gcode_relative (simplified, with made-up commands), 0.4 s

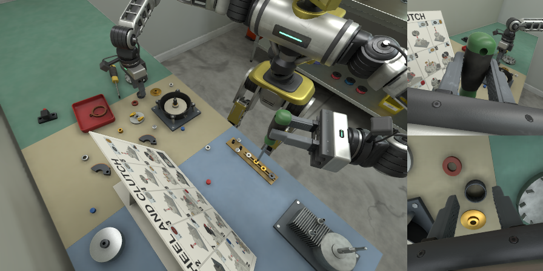R 434 -395 40, 0 0 -100, -18 -98 0, 46. L 455 131 281, 34 -94 -6, -94 -34 0, 31. Base. Camera 742 151 594, -46 -32 -83, -63 77 5

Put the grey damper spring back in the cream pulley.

T1 G91 G1 X-0.3 Y0.4 Z-20.3
T2 G91 G1 X0.0 Y0.0 Z0.0 A0.0 B0.0 C0.0 S0.0
